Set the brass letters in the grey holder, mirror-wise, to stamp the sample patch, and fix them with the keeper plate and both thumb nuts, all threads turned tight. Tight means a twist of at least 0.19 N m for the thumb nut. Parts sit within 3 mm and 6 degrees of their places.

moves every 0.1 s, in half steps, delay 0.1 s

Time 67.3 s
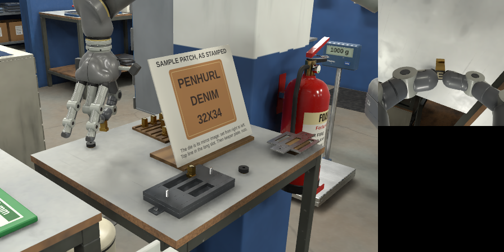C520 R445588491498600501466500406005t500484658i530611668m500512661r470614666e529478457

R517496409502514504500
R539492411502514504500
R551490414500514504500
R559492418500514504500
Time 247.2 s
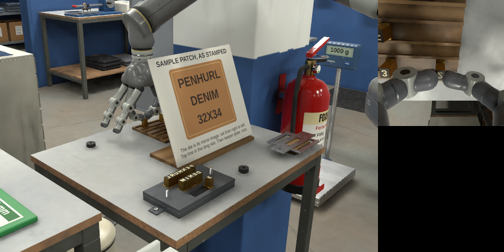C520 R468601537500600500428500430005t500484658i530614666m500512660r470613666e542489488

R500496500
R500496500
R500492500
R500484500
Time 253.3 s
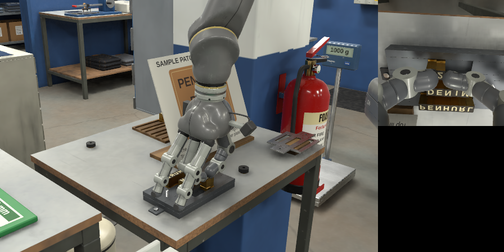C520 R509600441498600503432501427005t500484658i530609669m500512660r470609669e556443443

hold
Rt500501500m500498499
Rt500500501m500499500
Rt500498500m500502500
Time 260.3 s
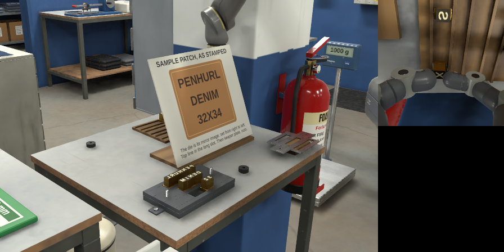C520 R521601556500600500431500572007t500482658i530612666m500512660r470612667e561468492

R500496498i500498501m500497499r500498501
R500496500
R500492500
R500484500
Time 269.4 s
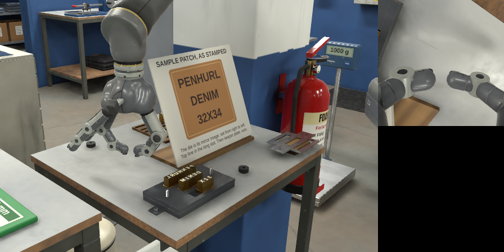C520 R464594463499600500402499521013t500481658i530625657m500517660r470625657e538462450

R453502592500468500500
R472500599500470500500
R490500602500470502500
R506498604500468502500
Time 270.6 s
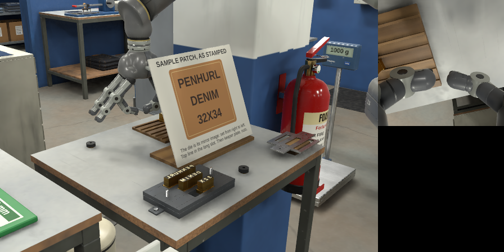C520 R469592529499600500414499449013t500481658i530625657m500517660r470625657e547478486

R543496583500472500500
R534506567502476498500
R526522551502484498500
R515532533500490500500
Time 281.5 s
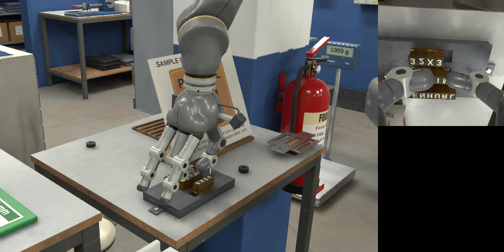C520 R500593439497600502432499427013t500480658i530616664m500516660r470616664e557442446

R411496535500502498500i500508494r500508494
R405502539i500505496
R406504545i500503498r500502498
R406506551
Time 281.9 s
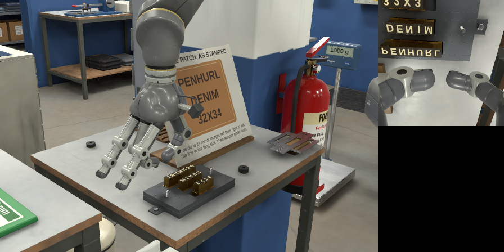C520 R480593448498600501431500427012t500481658i530624658m500516660r470624658e548451451

R412506557500502500500i500501499
R418506563
R425504573
R433502582
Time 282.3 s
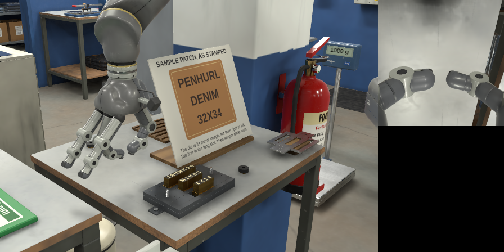C520 R461594462499600501431500428012t500481658i530624657m500516660r470624657e539463458

R443502590500502502500
R455502594
R470500601
R482500603
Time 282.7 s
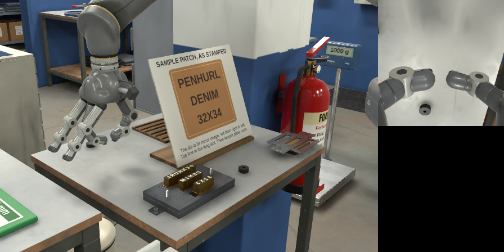C520 R451595483499600501430500428012t500481658i530624657m500516660r470624657e535475467

R498500604
R510500604500502500500
R524498601
R534496599e526512549
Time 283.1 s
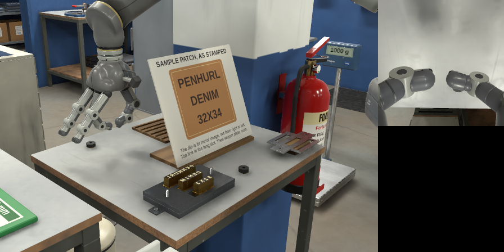C520 R453594506499600500430500429012t500481658i530624657m500516660r470625657e537481476

R543494597
R551494592500502500500
R555492590
R559490588
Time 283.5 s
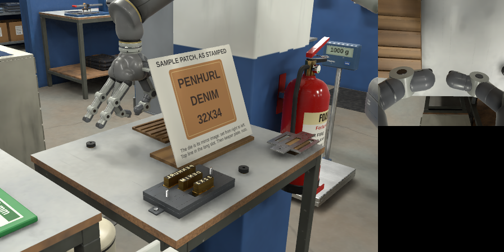C520 R464593527499600500429500429012t500481658i530624657m500516660r470624657e544481486

R563490584
R563492582500502498500
R559496576
R554502568
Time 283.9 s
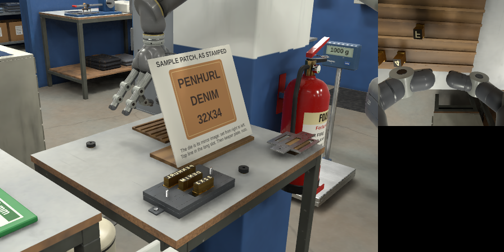C520 R478591546500600500429500430012t500481658i530624657m500516660r470624657e552481494

R546514552
R533526537
R517532519
R504530508500502500500
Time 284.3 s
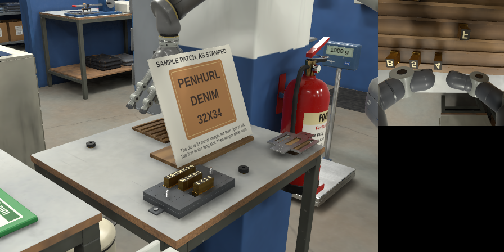C520 R486596554500600500429500430012t500481658i530624657m500516660r470624657e555484498

R502518502
hold
R500498500
hold
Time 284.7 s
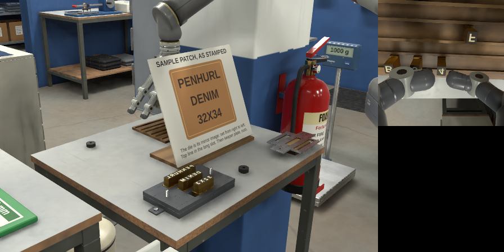C520 R486599555500600500428500431012t500481658i530624657m500516660r470624657e555486499

R500502500
R498506498
R498512498
R498512498
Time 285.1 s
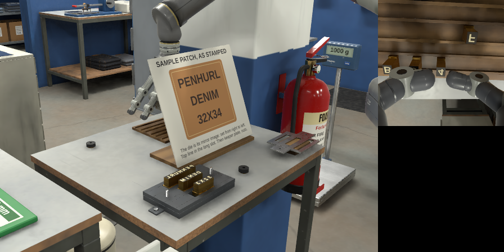C520 R486600554500600500428500431012t500481658i530624657m500516660r470624657e555487499

R500510500
hold
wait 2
Rt500504500m500496500
Rt500505500m500495500
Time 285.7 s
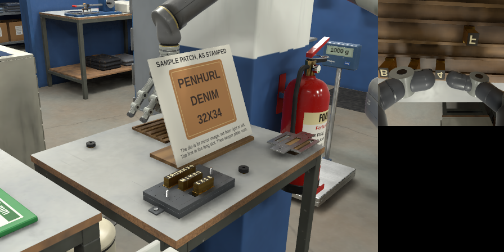C520 R486601554500600500428500431012t500481658i530624657m500516660r470624657e554487499

Rt500505500m500495500
Rt500504500m500495500
Rt500500499m500499499
Rt500501498i500496503m500496497r500496503
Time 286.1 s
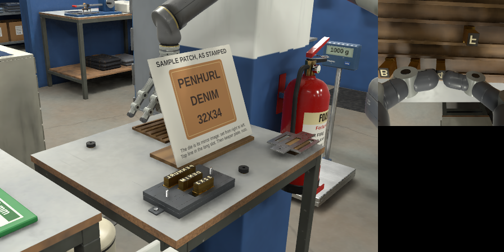C520 R486601554500600500428500431004t500485659i530624657m500512661r470624657e554487499

Ri500493506r500493506
Rt500502498i500493506m500496498r500492506
Rt500503499i500494505r500493505
Ri500493505r500493505
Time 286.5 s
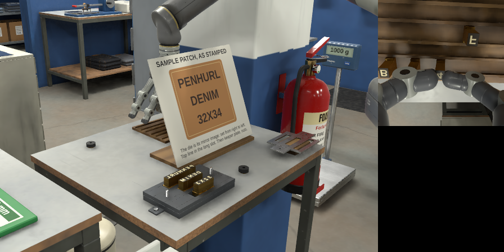C520 R486601554500600500428500431005t500484658i530618663m500512660r470617663e554487499

hold
R500498500
Ri500498502r500498501
R500496500
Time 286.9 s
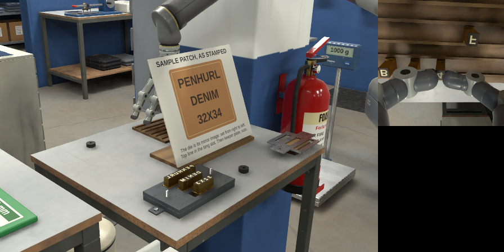C520 R486601554500600500428500431004t500484658i530612667m500512660r470612667e554487499

R500492500
R500488500i500500499
R500482498
R500470498i500500499
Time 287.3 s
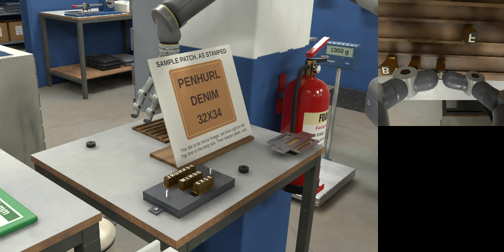C520 R486599554500600500428500431004t500484658i530611668m500512660r470610667e555486499

R500462500
R500460500
R500464500
R500476500
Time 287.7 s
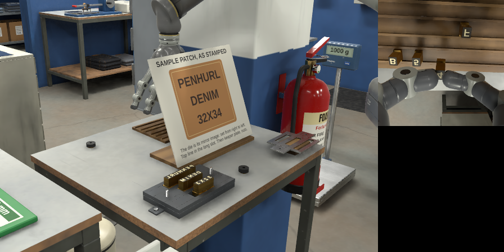C520 R486591554500600500428500431004t500484658i530611667m500512660r470610667e556481497

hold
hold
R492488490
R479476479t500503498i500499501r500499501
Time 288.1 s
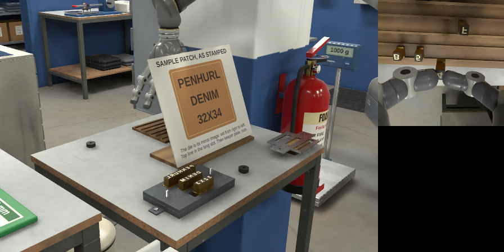C520 R485589554500600500428500431004t500484658i530611667m500512660r470610667e556480496

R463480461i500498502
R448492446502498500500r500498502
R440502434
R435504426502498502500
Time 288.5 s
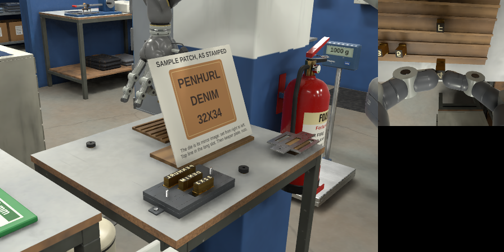C520 R476586545500600501428500430001t500486658i530609669m500510659r470609669e550479491

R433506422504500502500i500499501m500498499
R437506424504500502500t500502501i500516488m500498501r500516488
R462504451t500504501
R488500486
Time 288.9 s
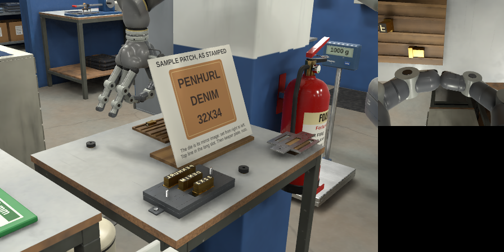C520 R462587528499600503429502430000t500487657i530618663m500508660r470617663e543480483

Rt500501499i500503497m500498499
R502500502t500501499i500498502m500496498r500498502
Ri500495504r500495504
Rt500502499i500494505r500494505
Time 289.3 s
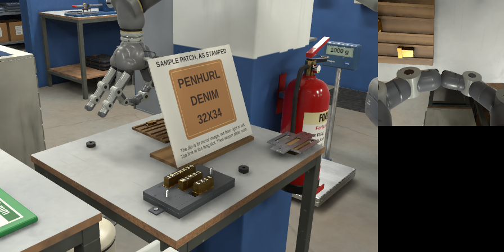C520 R462587528499600503429501430000t500488658i530623659m500508660r470623659e543480484

hold
R502502502500508500500t500500499i500499501m500499499r500499501
R504502504502520502500t500496500i500503497m500504500r500503497
R506504506504530504500t500493500i500506495m500509500r500506495
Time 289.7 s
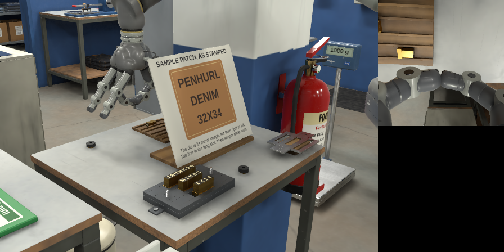C520 R462588528499600503425501433000t500488658i530618662m500508660r470619662e543479483

R508506508504534504500t500493500i500506495m500509500r500506495
R508508508504534504500
R506508508504534504500t500497500
R506506510506534502500
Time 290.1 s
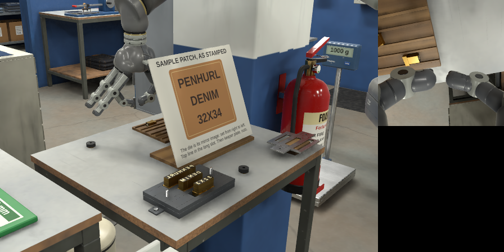C520 R463589530497600507411501455013t500481658i530625657m500517660r470625657e543477482

R506506508506532502500
R506508508506532502500
R506508508504534502500
R506508506504534502500
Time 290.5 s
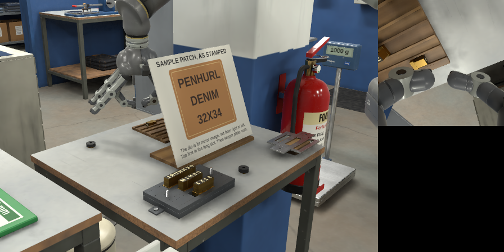C520 R465591532498599512402501480014t500480658i530625657m500518660r470625657e541477479

R506508508506534500500
R506506508506534500500
R506506508506534500500
R506504510506532500500
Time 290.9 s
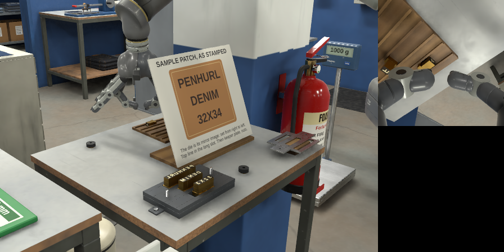C520 R467592534502599516400501507014t500480658i530625657m500518660r470625657e539478476

R506504510506532500500
R506506510506534498500
R506508508506534498500
R504506508506532498500
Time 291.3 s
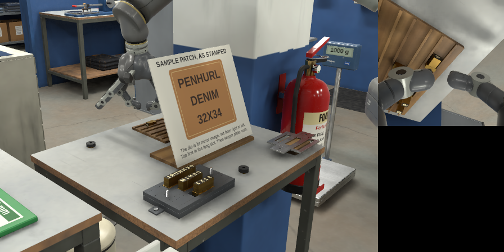C520 R468594536507598519406500533014t500480658i530625657m500518660r470625657e535481474

R506506508506532498500
R504510508506534498500
R502512506504534498500
R502512504504532498500
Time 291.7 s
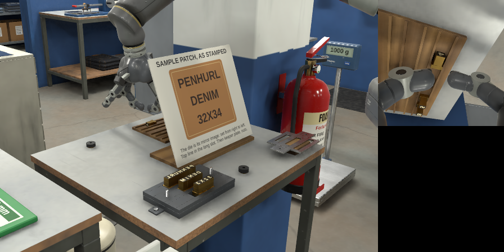C520 R469595538514597520418500557014t500480658i530625657m500518660r470625657e532487472

R502514504504530496500
R502518502502520498500
R500524500502508500500
R500518500
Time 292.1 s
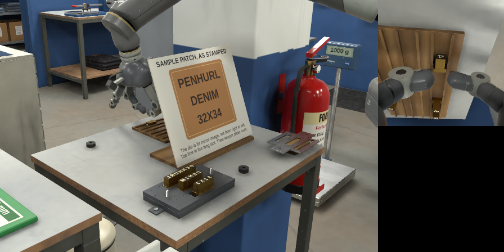C520 R470599539519596519430500571014t500480658i530625657m500518660r470625657e529493472

hold
hold
hold
R502508502
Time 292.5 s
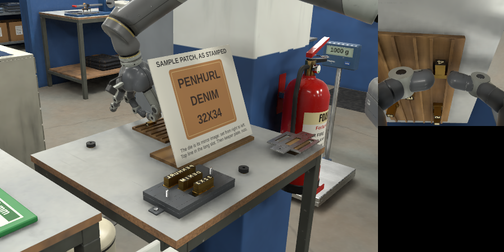C520 R470601539519596520430500571014t500480658i530625657m500518660r470625657e529494472

R502516502
R502518502
R500514502
R500510500
